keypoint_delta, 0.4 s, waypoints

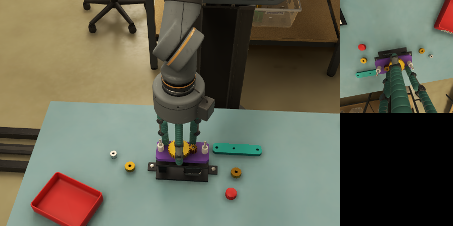R 4 765 557, 0 100 0, -87 0 -49, 56. Base. Camera 857, -2 76 65, 100 2 0

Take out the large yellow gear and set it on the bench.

R500500500485501491514501508
